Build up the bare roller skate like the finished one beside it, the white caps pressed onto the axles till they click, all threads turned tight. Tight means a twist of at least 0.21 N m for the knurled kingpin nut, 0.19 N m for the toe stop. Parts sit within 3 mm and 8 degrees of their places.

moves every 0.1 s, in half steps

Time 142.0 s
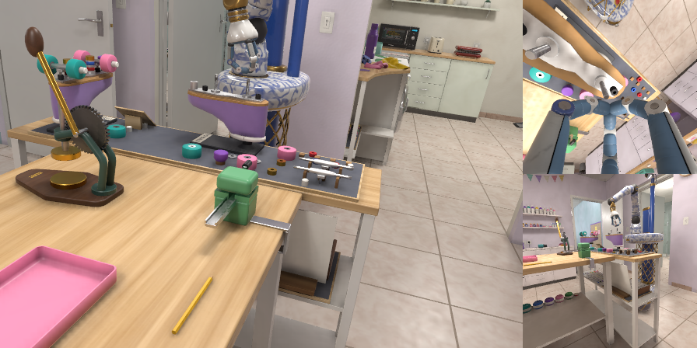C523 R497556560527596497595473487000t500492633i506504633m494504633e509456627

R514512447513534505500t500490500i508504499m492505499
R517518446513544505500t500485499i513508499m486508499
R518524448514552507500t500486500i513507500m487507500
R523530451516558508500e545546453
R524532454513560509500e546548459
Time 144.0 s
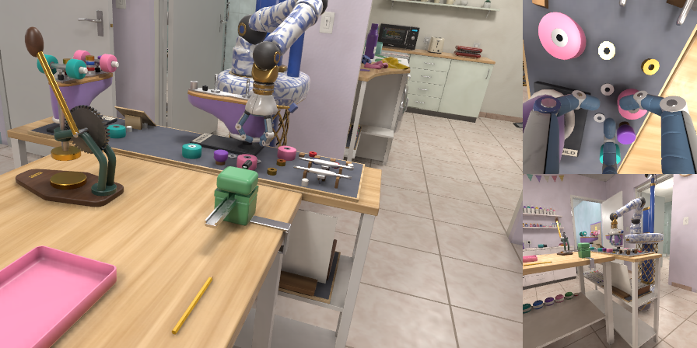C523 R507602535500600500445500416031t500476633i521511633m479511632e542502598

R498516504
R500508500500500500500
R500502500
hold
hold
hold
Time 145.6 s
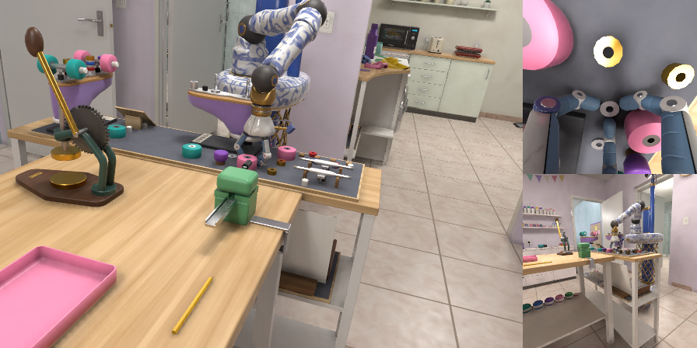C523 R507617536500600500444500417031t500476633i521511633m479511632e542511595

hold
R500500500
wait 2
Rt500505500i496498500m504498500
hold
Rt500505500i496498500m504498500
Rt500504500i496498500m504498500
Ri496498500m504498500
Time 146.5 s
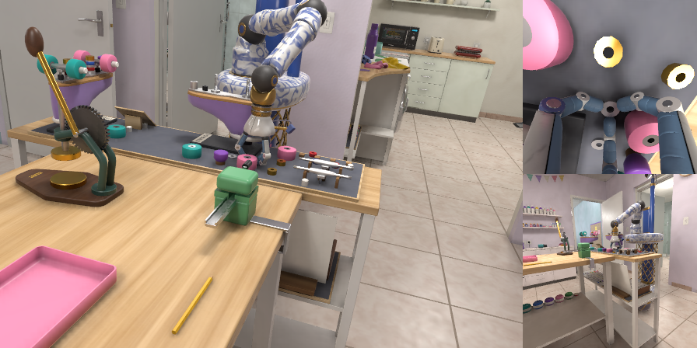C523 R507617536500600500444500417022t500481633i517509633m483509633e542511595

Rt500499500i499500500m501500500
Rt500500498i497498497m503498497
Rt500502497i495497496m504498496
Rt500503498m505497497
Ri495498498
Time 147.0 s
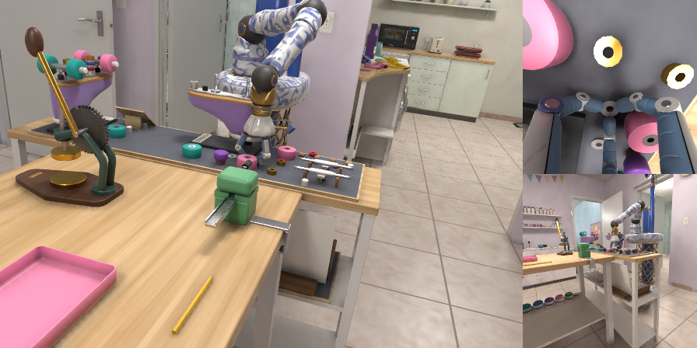C523 R507617536500600500444500417020t500481632i516509632m484509632e542511595

Rt500504499i495497498m505497498
Rt500505498i494497497m506497497
R500492500i493496497m507497497
R501478498
R505454496
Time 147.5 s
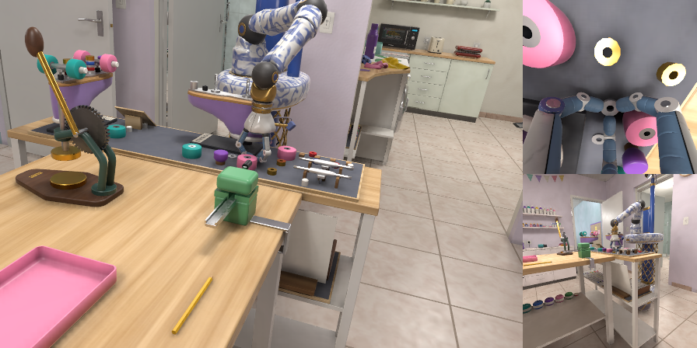C523 R507614536500600500444500417020t500482632i516509633m484509633e542509596

R508432493503498499500t500505497i492495495m507496495
R512410495504496500500e503460520
R515392497502494501500e508452529
R512382506502492501500e504440536
R502378522503490499500e499432540
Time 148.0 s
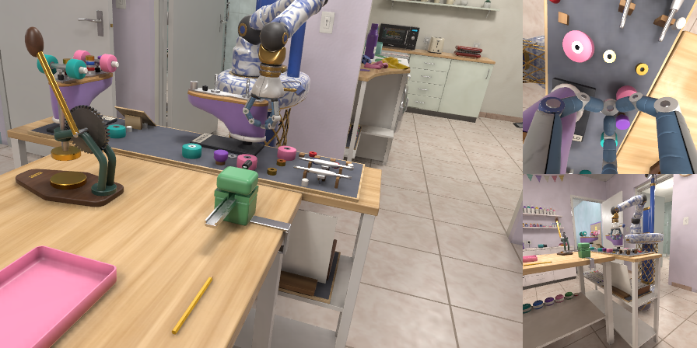C523 R511586536500600501449501414020t500482632i516509633m484509632e543496603

R490382537501488498500e495424549
R477390553500486500500e491422556
R467404564500488500500e487426561
R462420568500490500500e484432561
R460440567500490500500e482444556
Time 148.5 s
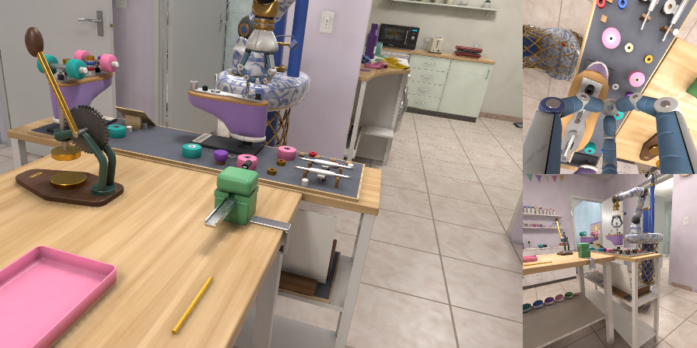C523 R503559552501600499459500409020t500482632i516509633m484509632e540475619

R462460559502492501500
R471476548502496501500
R481488533502498501500
R487494520
R492496512
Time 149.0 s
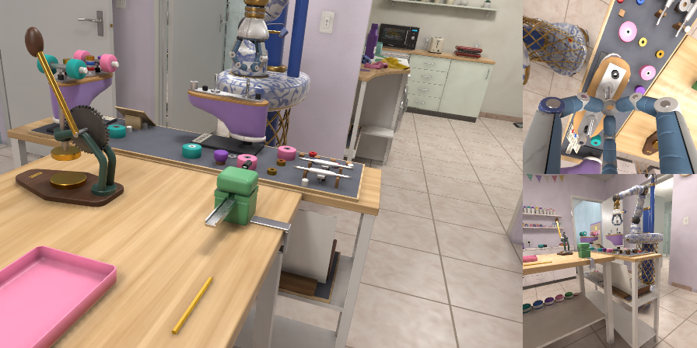C523 R497554562501600500462500407020t500482632i516509633m484509632e536466628

hold
R499500502
hold
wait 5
R497502501
R497506501498500499500
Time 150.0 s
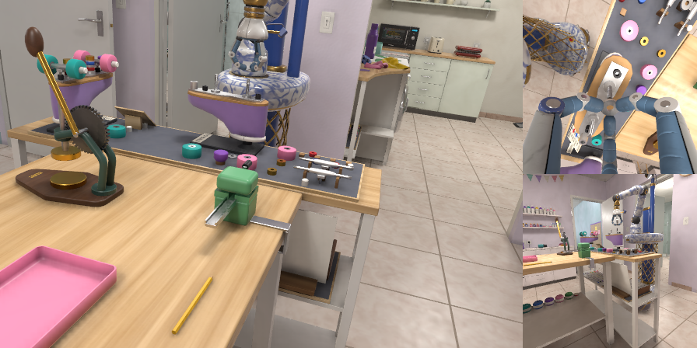C523 R496555562501600500462500408020t500482632i516509633m484509632e536466628

R497510501496500500500
R497510501496500500500
R498510499496500498500
R498510499496500498500
R497510501496500498500
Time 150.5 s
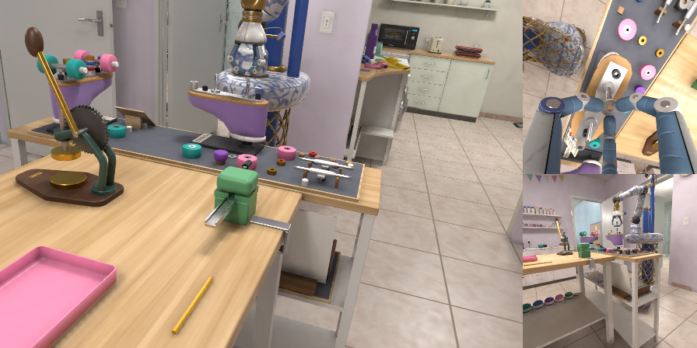C523 R496558562502600496462497408020t500482632i516509633m484509632e535466629

R499510502
R499510502498500499500
R498510499
R500510500i492494494m507496496
R500508500
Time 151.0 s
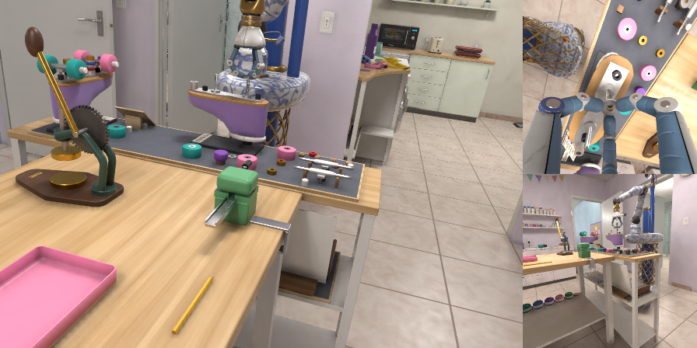C523 R496561562502600495462496408020t500481632i516509633m484509633e535466628

R500506500
R500504500
R500506500
R500510500
R500510500
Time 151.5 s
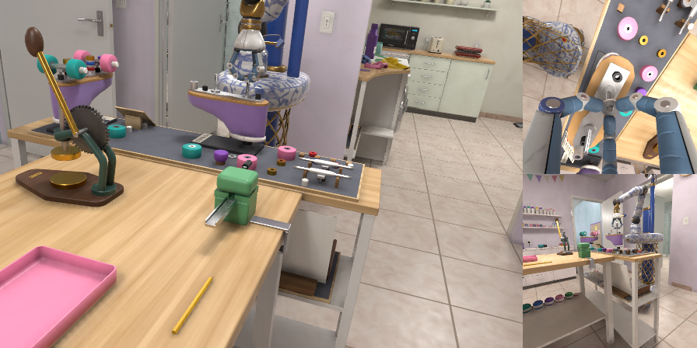C523 R496563562502600495462496408020t500481632i516509633m485508633e535466627

R500510500
R500510500
R500510500e508508493
R499510502
R500512500
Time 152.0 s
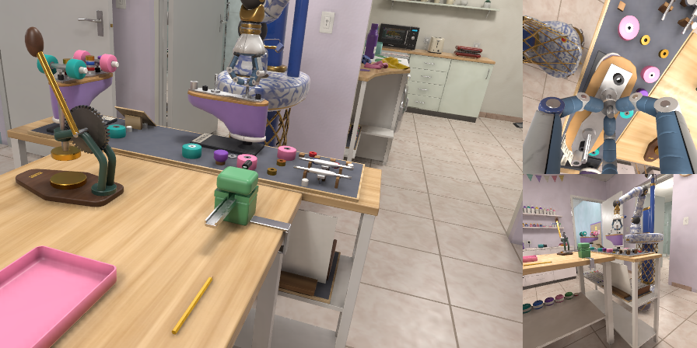C523 R496566562502600495462497408020t500481632i516509633m485508633e536468626

R498512499
R498510499
R500510500
R500510500
R500510500
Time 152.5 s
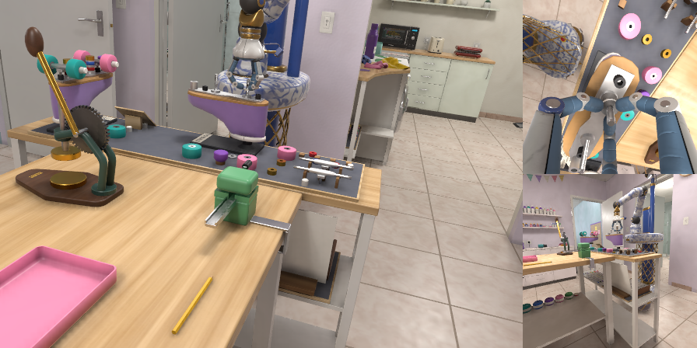C523 R496569562502600495462496408020t500481632i516509633m485508633e536469624

R500510500
R500510500
R499510502
R499510502
R500510500
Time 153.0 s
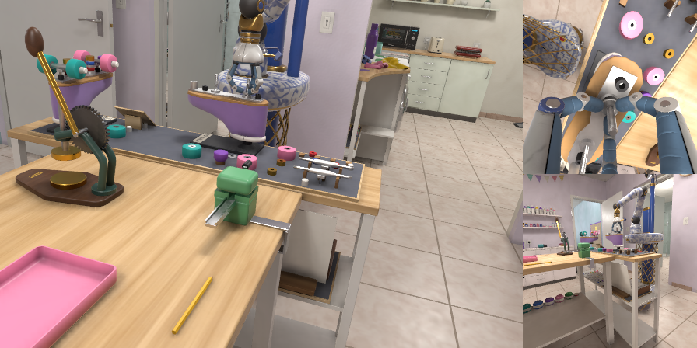C523 R496572562502600495462496408020t500481632i516509633m485508633e536470623

R500510500
R500508500
hold
R500500500
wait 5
Rt500503499i496496497m504498498
Rt500501500i499500500m501500500
Rt500499500i501500500m499500500
Rt500498500i502501500m498501500
Rt500497500i503501500m497501500
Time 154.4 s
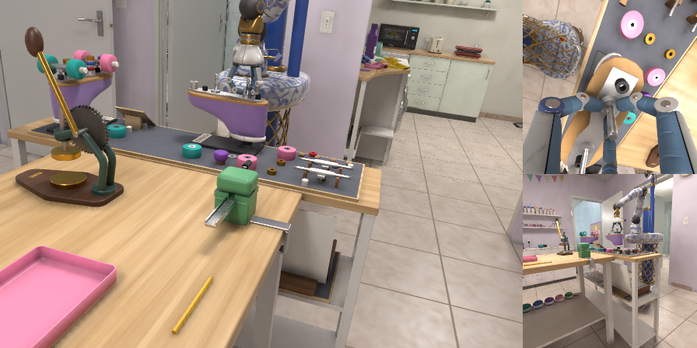C523 R496573562502600495462496408021t500481632i516509633m484509633e536470622

Rt500496500i504503500m496503500
Rt500498500m497502500
hold
hold
hold
R500494500
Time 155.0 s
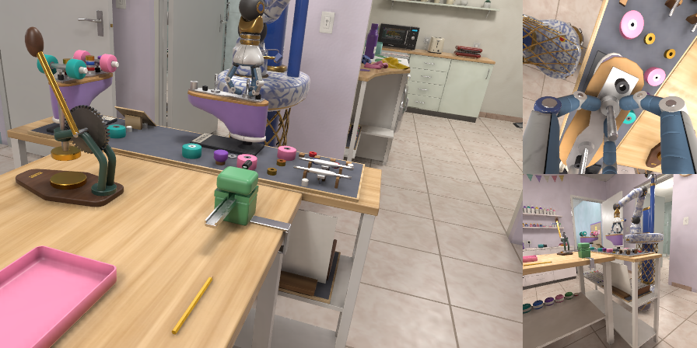C523 R496573562502600495462496408029t500477632i520512633m480511633e536470622

R500482500
R500470500
R499458502
R499454502
R500456500
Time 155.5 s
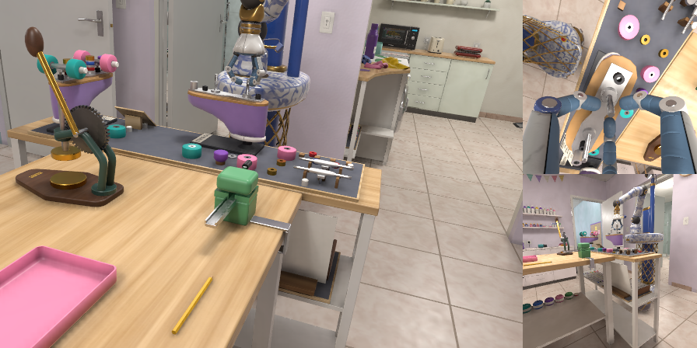C523 R496564562502600495462496408029t500478632i520512633m480511633e535466627

R501466498
hold
hold
hold
Rt500502501i499500501m500500501
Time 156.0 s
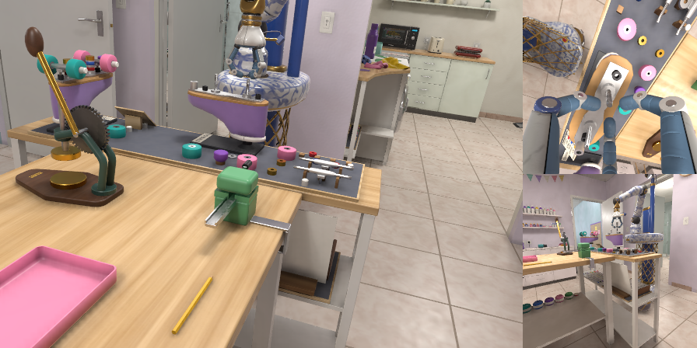C523 R496560562502600495462496408029t500478632i520512633m480511633e534465628

Rt500515504i501502509m498501510
Rt500532507i495500517m504498518
Rt500545501i494501519m505497520
Rt500541494i492499513
hold
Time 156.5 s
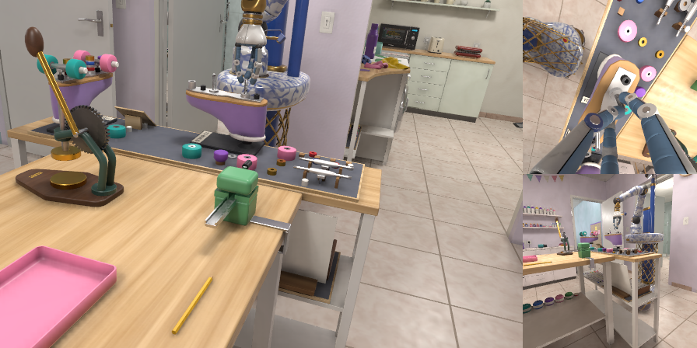C523 R497559563502600495462496407027t500522638i517514655m482510655e534465629

Rm504497500
Rt500505496i496498499m503498499
Rt500499500i495496493m504497494
Rt500486508i497495477m504498478
Rt500481509i500496462m500501461
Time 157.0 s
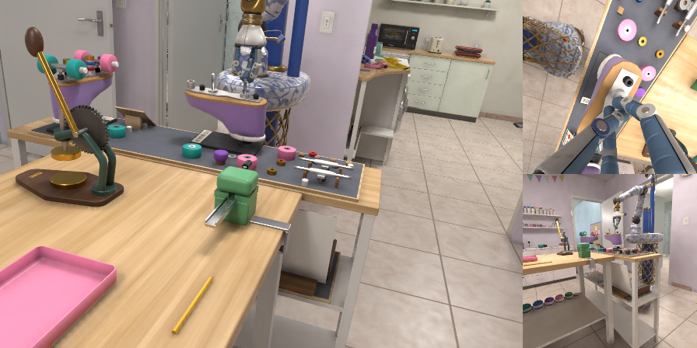C523 R496559562502600495462496407011t500521638i507506642m492504643e534465629

Rt500478510i507501463m494504463
Rt500483507i506505473m494505475
R497504496t500487506i502504484m498504485
Rt500494502i504502497
Rt500494502i502501498m499501497
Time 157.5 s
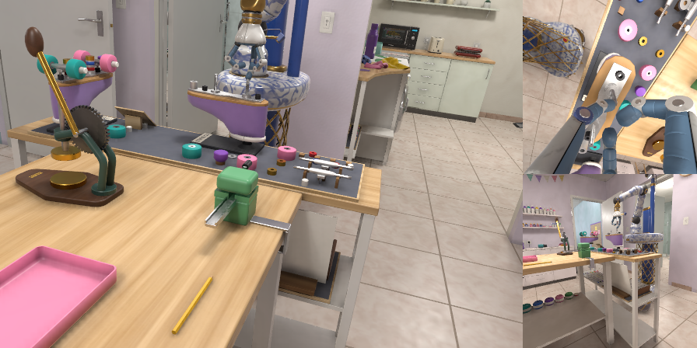C523 R496559563502600495462496408009t500500646i516509610m484509609e534464629

hold
hold
Rt500489505i500500499
hold
Rt500493503
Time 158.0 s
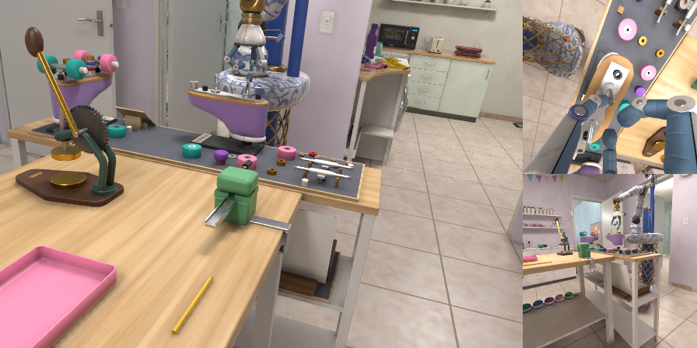C523 R496560562502600495462497408017t500488652i517510608m484509609e534465629

hold
hold
Rt500501499
hold
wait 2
R484500483500496500500e498510478
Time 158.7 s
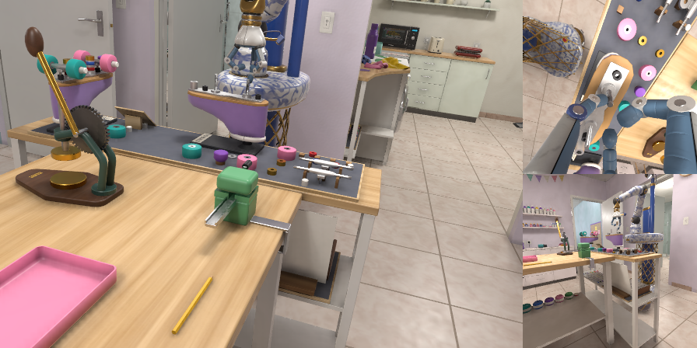C523 R496560562502600495462496408017t500488651i517510608m484509609e534465628

R467502465500492500500e488518458
R451504443499486502500e476522442
R445506424497480501500e464528430
R449516411497476501500e460540421
R459526402495470502500e459550418
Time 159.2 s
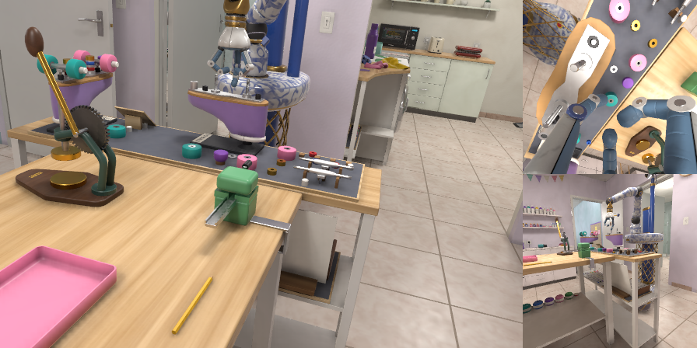C523 R484562545502600495477496403017t500488651i517510608m484509609e527473611

R473544400494466503500e463556424
R488566410492464503500e469560434
R504588432490468502500e481558450
R514602455490472502500e494552463
R518602473492478503500
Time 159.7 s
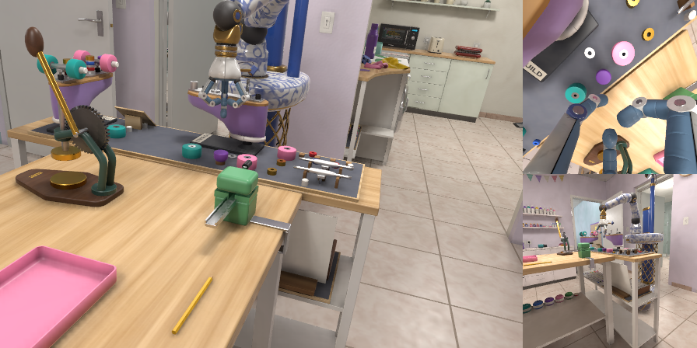C523 R482581524503600491507491401017t500488650i517510608m484509609e520489594

R519592485492482503500
R516578495493488501500
R513562500496492500500
R512542499497496501500
R507526499
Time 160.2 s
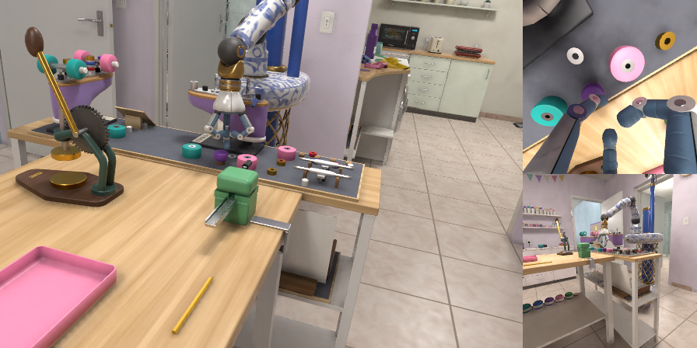C523 R486601522503599487518487403017t500488650i517510608m484509609e521497590

R504514500
R500508500500498500500
hold
hold
hold
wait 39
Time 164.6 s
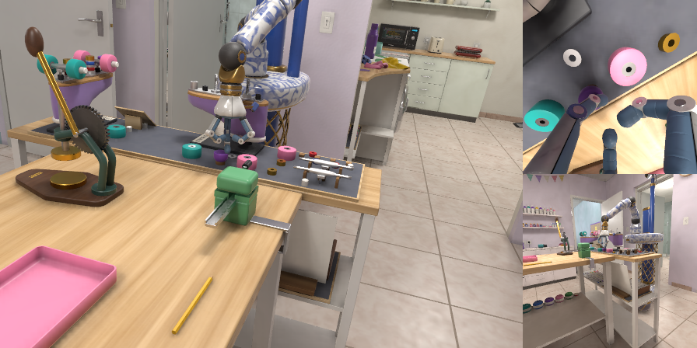C523 R486603522503599487519486403017t500488650i517510608m484509609e520498589

R500504518e511496506
R499510533
R499512538
R498512539500500500500
R497514541
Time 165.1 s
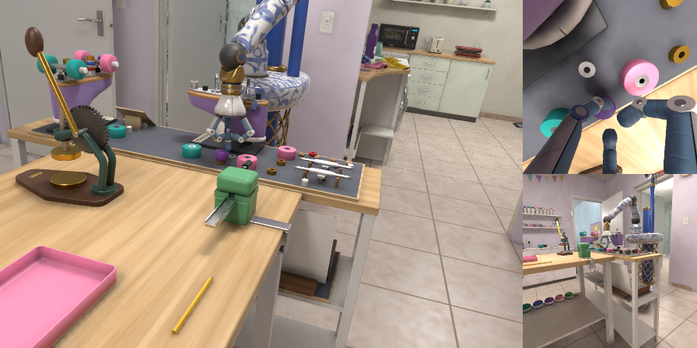C523 R486605530503599487518487402012t500496647i517510608m484509609e522495592

R498518544
R497520546
R502518539
R517516527490494502500
R531516514
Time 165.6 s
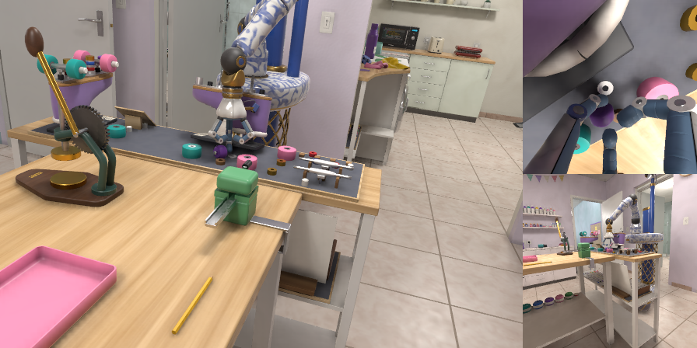C523 R488609539503599490517489402017t500489650i517509608m484509609e523492593

R538512504e521496511
R540510501
R533510501
R520510501
R509508500
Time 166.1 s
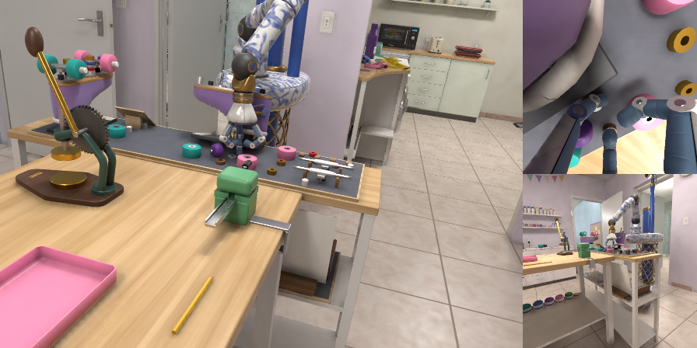C523 R495612539503599489518489402017t500489650i517509608m484509609e527493595

R504506500
R503504504
R501502503
hold
hold
hold
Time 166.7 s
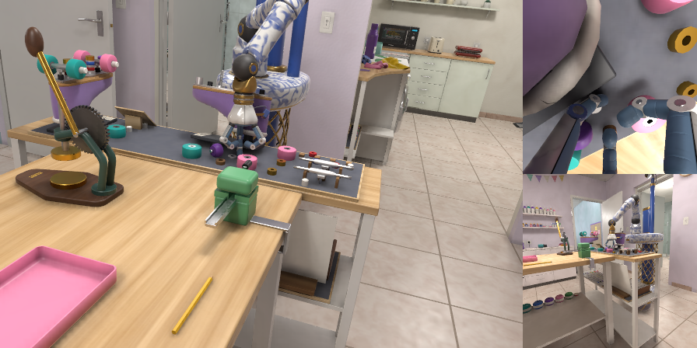C523 R495612539503599490517490402017t500489650i517509608m484509609e528495594

R501502503486494502500
R501504503483492502500
R500504504486492502500
hold
hold
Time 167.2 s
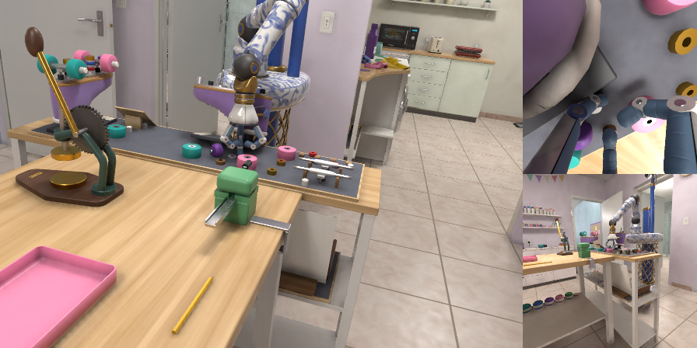C523 R495612539502599488517488402017t500489650i517509608m484509609e528494595

R500506500485490499500
R500506500483488498500
R497506501483488498500
hold
hold
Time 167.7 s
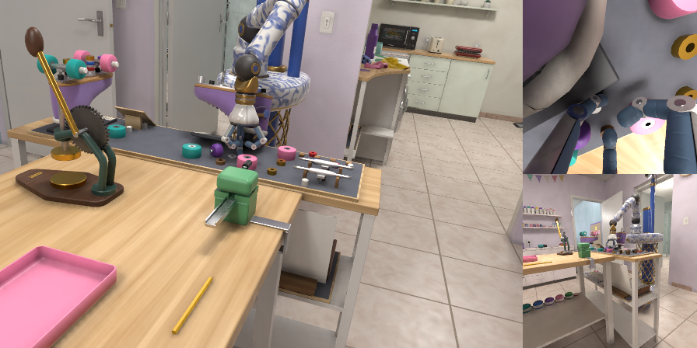C523 R496612539501599487522487403016t500489650i517509608m484509609e528493595

hold
R488504498
R476504499487494495500
R466504500
R462502503487498491500
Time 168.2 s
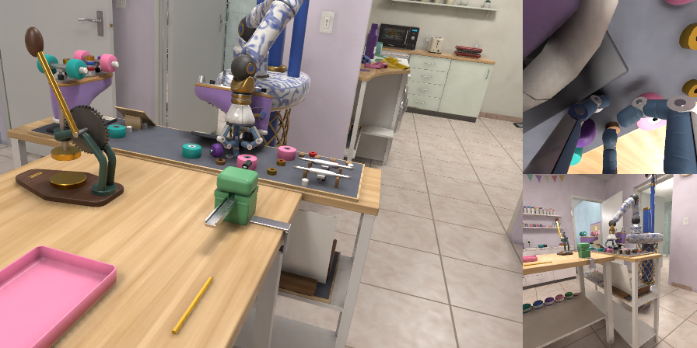C523 R492613539501599485519485403015t500492649i517509608m484509609e525493594

R464500499
R466502500491492495500e462490491
R468502501493494496500
R470502500
R481500502
